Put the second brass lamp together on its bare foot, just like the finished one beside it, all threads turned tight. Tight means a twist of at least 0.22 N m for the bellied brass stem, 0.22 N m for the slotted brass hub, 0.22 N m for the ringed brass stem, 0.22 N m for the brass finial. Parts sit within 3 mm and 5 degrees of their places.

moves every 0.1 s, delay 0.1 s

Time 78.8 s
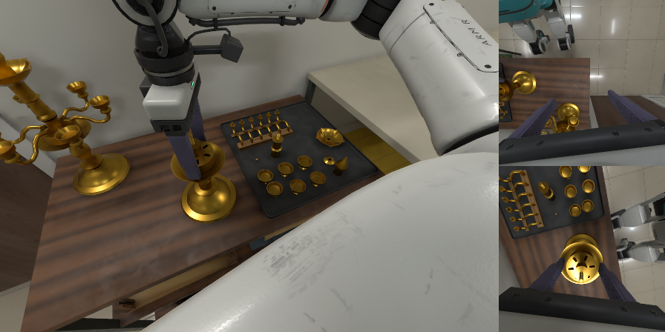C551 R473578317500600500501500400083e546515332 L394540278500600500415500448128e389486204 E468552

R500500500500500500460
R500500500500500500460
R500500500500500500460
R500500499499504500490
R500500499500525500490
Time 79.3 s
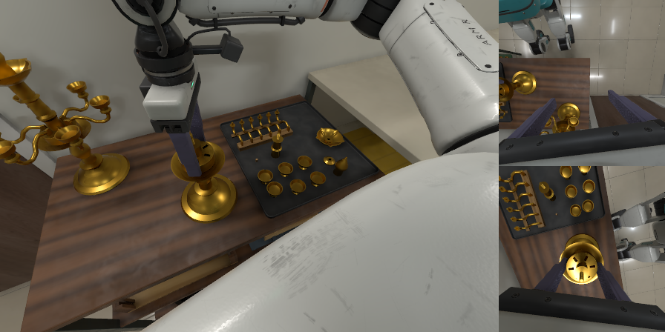C552 R473578317500600501501501400071e546515332 L394540278500600500415500448128e389486204 E468552

R500500499500547500490
R500500499500557500500e501492498
R500500500500559500500
R500500500500559500500e501489497
R500500500500559500500
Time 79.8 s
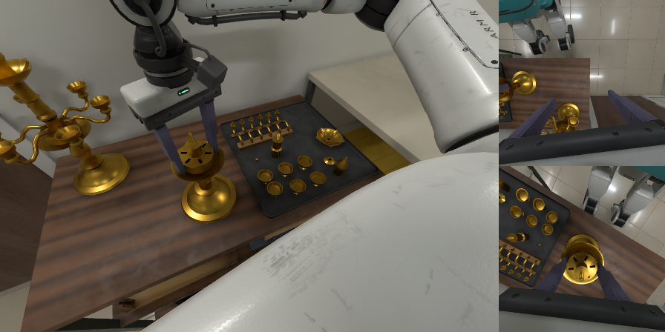C551 R473578317500600501421501439071e546512332 L394540278500600500415500448128e389486204 E468552

R500500500500559500500
R500500500500559500500e502491497
R501500500500558501500
R501500500500558500500e502489496
R501500500500559500500
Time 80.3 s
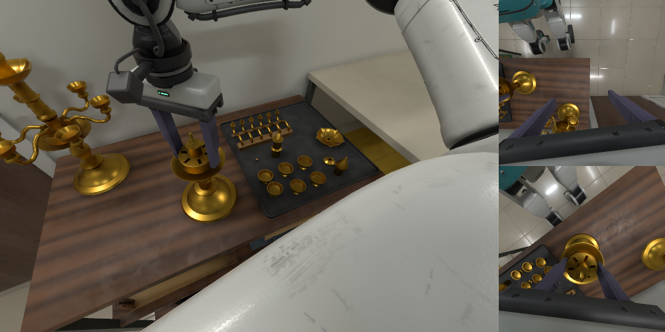C551 R473578316501600500411501545071e546507330 L394540278500600500415500448128e389486204 E468552

R501500500500559500500
R502500500500559500500e502487494
R502500500501559500500
R502500500501559500500
R502500500501558500500
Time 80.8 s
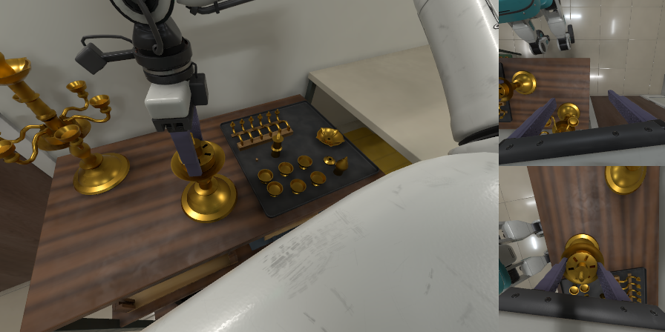C551 R473578317500600499491501600071e547500327 L394540278500600500415500448128e389486204 E468552

R502500499500558500500e499484492
R502500499500559500500
R502500499500559499500
R502500499500558499500
R502500498500558499500e497484488
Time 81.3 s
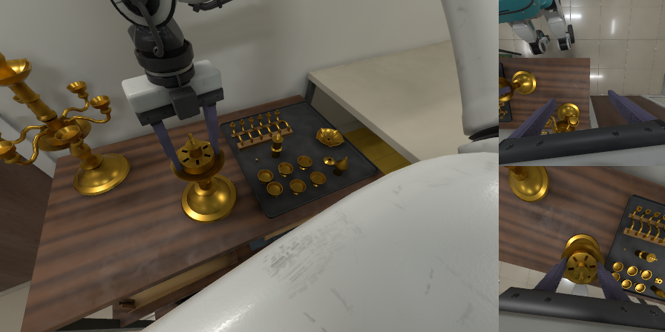C552 R473578317499600500586501551071e546493323 L394540278500600500415500448128e389486204 E468552

R501500498500559500500
R501500498500559500500
R501500498500559500500
R500500498499558500500e493481484
R500500499500554500512
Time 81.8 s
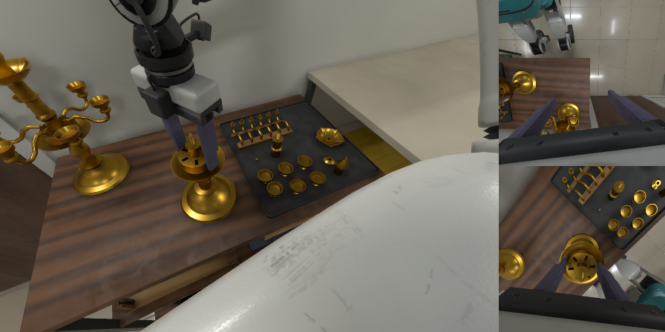C552 R473578317500600500577500436071e544485316 L394540278500600500415500448128e389486204 E468552

R500500499500534500500
R500500499500512500500
hold
hold
hold
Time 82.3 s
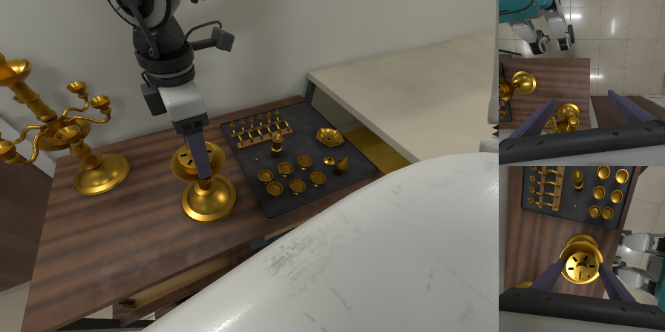C551 R473578317500600500544500410083e541480312 L394540278500600500415500448128e389486204 E468552

R500500500500496500500
R500500500500478500500
R500500500500458500500
R500500500500449500500
R500500500500448500500
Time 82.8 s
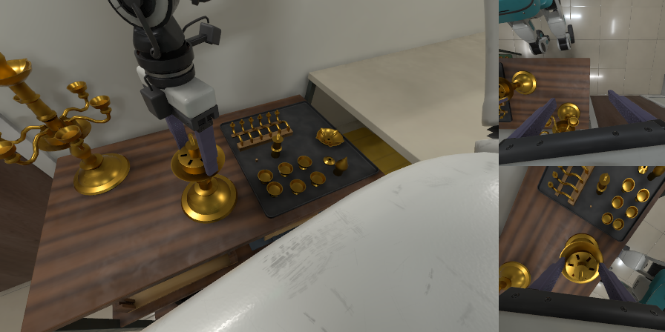C551 R473578316500600500578500437083e543483315 L394540278500600500415500448128e389486204 E468552

R500500500500448500500
R500500500500448500500
R500500500500448500500
R500500500500448500500e501512508
R500500500500449500500
